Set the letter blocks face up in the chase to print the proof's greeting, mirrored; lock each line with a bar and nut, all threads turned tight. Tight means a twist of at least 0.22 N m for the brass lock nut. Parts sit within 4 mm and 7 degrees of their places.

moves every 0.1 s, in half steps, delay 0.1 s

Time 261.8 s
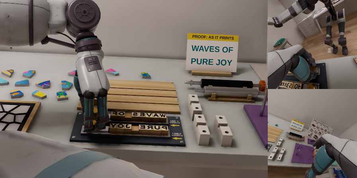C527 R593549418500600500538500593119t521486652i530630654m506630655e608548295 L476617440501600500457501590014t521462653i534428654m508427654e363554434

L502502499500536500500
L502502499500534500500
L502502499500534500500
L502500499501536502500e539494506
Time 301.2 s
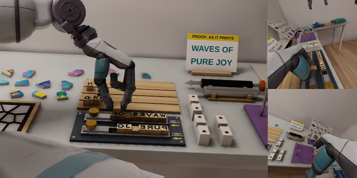C527 R594549418500600500538500593119t521486652i530630654m506630655e608548295 L490611454506593465401500484002t521457653i524424655m509445579e356553432

L517494533563500509500
L516496534565500508500
L516502534563500509500
L516502534563500509500
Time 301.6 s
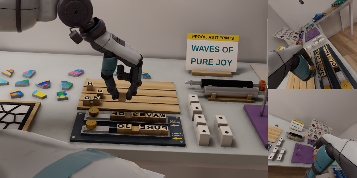C527 R594549418500600500538500593119t521486652i530630654m506630655e608548295 L494609463498600508401500484002t521457653i524424655m509445579e359541432

L517506533564500511500
Re500502500 L515520529560500509500e528500508
L514536525553500507500e532520510
L509548516535500504500e521532509
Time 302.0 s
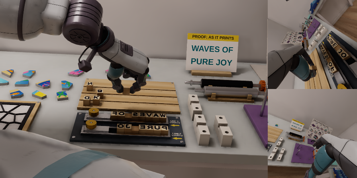C527 R594549418500600500538500593119t521486652i530630654m506630655e608548295 L497609472492587549401499484002t521457653i524424655m509445579e364537433

L505546509
L500542503
L500526500
L500512500
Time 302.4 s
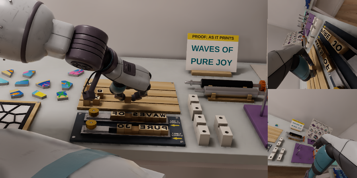C527 R594549418500600500538500593119t521486652i530630654m506630655e608547295 L498618475490578561401500484002t521457653i524424655m509445579e367543434

hold
hold
hold
L500502500
L500506500500502500500
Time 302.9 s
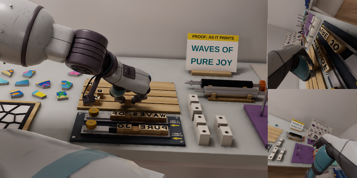C527 R594549418500600500538500593119t521486652i530630654m506630655e608547295 L498620475490578561401500484002t521457653i524424655m509445579e367545434

L500508500
L500508500t503489497m500499499
L500508500
L500500500
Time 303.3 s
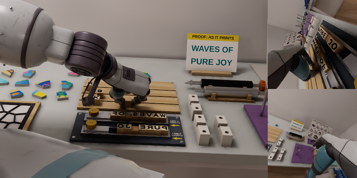C527 R594549418500600500538500593119t521486652i530630654m506630655e608547295 L498621475491578562401500485002t521457653i524424655m509445579e367545434

hold
hold
hold
hold
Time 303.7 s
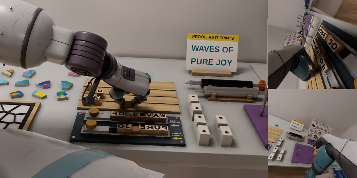C527 R594549418500600500538500593119t521486652i530630654m506630655e608547295 L498621475491578561401500485003t522457653i524424655m509444579e367546434

hold
Lt502490497i501510497
Lt501496499i501504499
Lt500501500i500499500
hold
Li500499500
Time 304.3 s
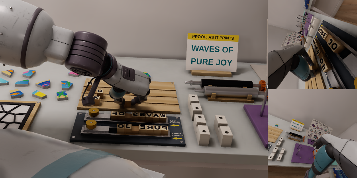C527 R594549418500600500538500593119t521486652i530630654m506630655e608547295 L498621475491578562401500485004t522458653i524423655m509444579e367545434

Lt500501500
Lt500502500i499498500
L502500499t500508500i499494500m500501503
Li499494500m500502508
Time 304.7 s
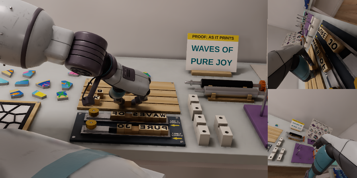C527 R594549418500600500538500593119t521486652i530630654m506630655e608547295 L498621475491578561401500485007t522460653i524422655m509444579e367546434

Li500497500m500501505
Lm500500504
Lm500500503
hold
L500500503490500498500i499500500m500500503
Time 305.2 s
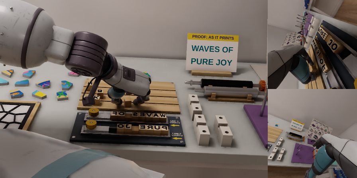C527 R594549418500600500538500593119t521486652i530630654m506630655e608547295 L498621475491578561401500485015t522467653i523417655m509446586e367546434

L498500504477500498500m500500503
L497494508462500496500m500500503
L499490511449500493500m500500503e496488498
L497488515443498491500m500500503e492514499
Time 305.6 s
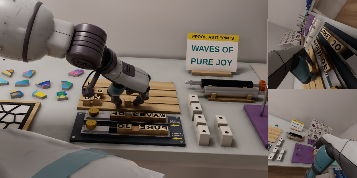C527 R594549418500600500538500593119t521486652i530630654m506630655e608547295 L498621475492586550401499485015t522467653i523416655m509446590e366543434

L499490517441500490500e500534503
L498492520441500490500
L498496520440500491500
L498498520440500491500
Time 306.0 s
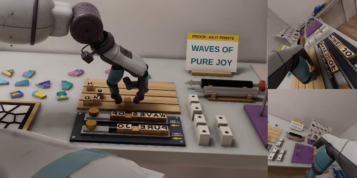C527 R594549418500600500538500593119t521486652i530630654m506630655e608547295 L497619477498599512401500485015t522467653i523416655m509446593e366548434

L497504518440500491500
L497506518441500490500e541558505
L497508515443500491500e552554505
L499510514443500491500e562556505
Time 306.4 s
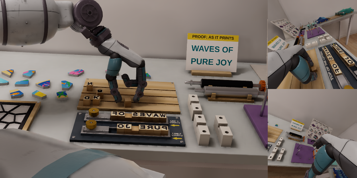C527 R594549418500600500538500593119t521486652i530630654m506630655e608547295 L497619479505596471401500485015t522467653i523416655m509446593e373560436

L499516511441500493500e569558501
L499514508449500493500
L500512506462500496500
L501506502479500500500
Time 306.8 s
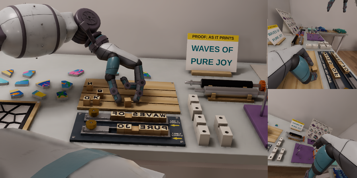C527 R594549418500600500538500593119t521486652i530630654m506630655e608547295 L497621480510577437401501485015t522467653i523416655m509446593e385571436

L500502500
L500500497498500501500
L499502498500500500500
L500502500
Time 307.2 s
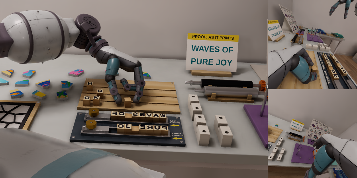C527 R594549418500600500538500593119t521486652i530630654m506630655e608547295 L497621480511571430401500485015t522467653i523416655m509446593e389574436

L500500500
L502500496i500502500
L500500494t500496500i501505500
L500500494i501506500
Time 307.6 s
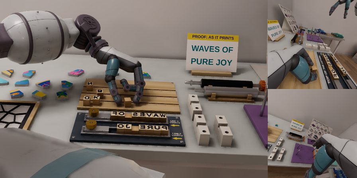C527 R594549418500600500538500593119t521486652i530630654m506630655e608547295 L497621479511571430401500485015t522467653i523417655m509446593e389574436

Lt500496500i501506500
Lt500496500i501506500
Li501506500
Lt499496500i500506500
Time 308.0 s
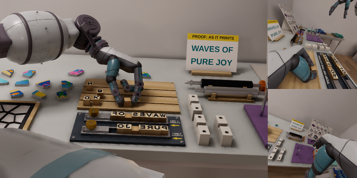C527 R594549418500600500538500593119t521486652i530630654m506630655e608547295 L497621479511571430401500485007t522462653i524424655m509446593e388574436

Lt500499500i500503499
Lt501494498i501506497m500500498
Lt501490497i502510496m500501496
L500496500t501488497i502510497
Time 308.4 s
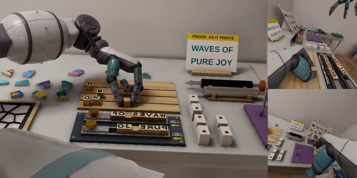C527 R594549418500600500538500593119t521486652i530630654m506630655e608547295 L497621479511571430401500485005t522462653i524427655m509446592e388574436

L500490500i501511497m500500496
L500482497510500502500m500500496
L500478494521500503500m500500496
L501478492535500504500m500500496e454454505
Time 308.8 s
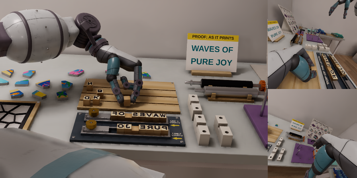C527 R594549418500600500538500593119t521486652i530630654m506630655e608547295 L497620479511571430401500485003t521460653i524427655m509447588e387573436

L501482489548500506500
L502486487553500507500m500500496
L501488486556500507500
L501492486555500508500e451440495
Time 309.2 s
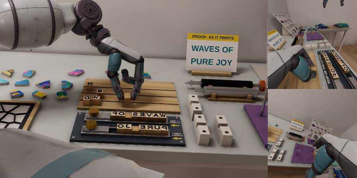C527 R594549418500600500538500593119t521486652i530630654m506630655e608547295 L497617478506589456401500485003t521461653i524427655m509446582e377563436

L501492486555500508500t502489497m500499498e458436494
L503496485553500507500e465438493
L503502485555500506500e472438492
L501504486556500507500m500499499e484442493
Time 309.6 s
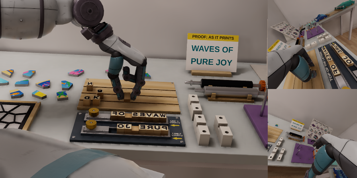C527 R594549418500600500538500593119t521486652i530630654m506630655e608547295 L498616476500600493401499485003t521460653i524427655m509446579e368551435

L503506485556500507500
L503510485555500508500
L502512487555500508500
L502514490556500507500
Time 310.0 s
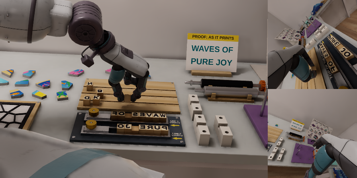C527 R594549418500600500538500593119t521486652i530630654m506630655e608547295 L498617475496596526401500485004t521460653i524427655m509445579e366541434

L502518487556500507500
L502516490548500506500e515524505
L503512495536500506500
L502506499521500503500
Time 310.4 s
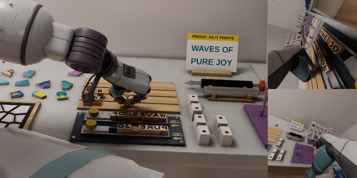C527 R594549418500600500538500593119t521486652i530630654m506630655e608547295 L498619474491577563401500485004t521460653i524427655m509445579e367544434

L500504500
hold
hold
hold
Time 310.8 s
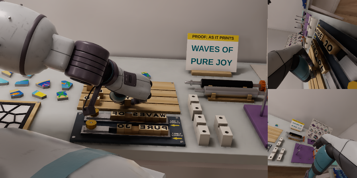C527 R594549418500600500538500593119t521486652i530630654m506630655e608547295 L498620474490571570401500485004t521460653i524427655m509445579e368546435

L500502500501498502500
L500506500
L500508500
L500506500
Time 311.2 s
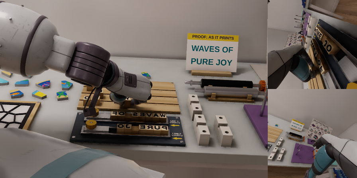C527 R594549418500600500538500593119t521486652i530630654m506630655e608547295 L498621474489571570401500484004t521460653i524427655m509445579e369546435

L500506500
L500506500
hold
L500500500
hold
